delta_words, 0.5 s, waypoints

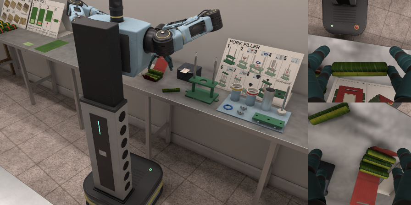R 38 729 1498, 2 100 8, -98 0 17, 112, tips 19 -66 131, 19 66 131, -19 66 132, -19 -66 131. L -203 729 1560, -12 96 -25, -90 0 43, 93, tips 19 54 131, 19 -55 131, -19 -54 131, -19 55 131. Base. Camera 1639, 0 55 83, 100 0 0

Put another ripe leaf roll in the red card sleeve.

R right 0t500500500i500501500m500499500r500499500 L right 0 open 1t500500500i500500499m500503501r500496501 B497510473
